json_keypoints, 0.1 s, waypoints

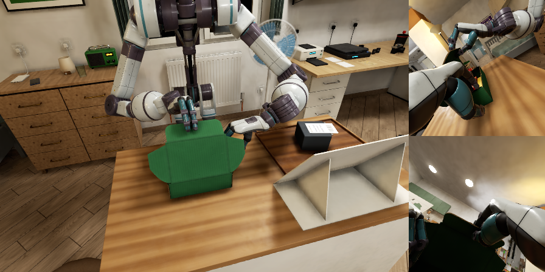R 640 -51 222, 91 14 -40, 39 7 92, 0, tips 21 49 153, 31 65 155, 6 66 153. L 609 95 79, 6 -41 -91, -13 90 -42, 50, tips 21 -23 153, 29 -93 155, 6 -93 154. Base. Camera 1293 -69 640, -81 7 -57, 13 99 -5
{"right": {"points": [531.3, -68.1, 269.8, 636.0, -51.8, 212.6, 643.9, -50.5, 230.9], "thumb": [21.4, 48.6, 152.9], "index": [31.3, 65.3, 155.0], "middle": [5.8, 66.3, 153.4]}, "left": {"points": [601.5, 144.1, 187.8, 604.0, 126.4, 64.1, 613.2, 63.2, 93.3], "thumb": [21.3, -22.6, 153.4], "index": [29.4, -93.2, 155.1], "middle": [6.0, -93.1, 154.0]}, "base": [0.0, 0.0, 0.000]}

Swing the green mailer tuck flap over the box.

{"right": {"points": [543.2, -66.6, 282.7, 643.3, -50.6, 217.7, 652.5, -49.0, 235.4], "thumb": [23.6, 76.5, 140.8], "index": [28.5, 43.4, 144.8], "middle": [6.6, 58.6, 149.6]}, "left": {"points": [602.1, 142.7, 181.8, 603.8, 126.2, 58.0, 613.0, 63.1, 86.1], "thumb": [21.3, -22.8, 153.3], "index": [29.4, -93.4, 155.1], "middle": [5.9, -93.2, 155.1]}, "base": [-0.8, -0.6, -0.001]}
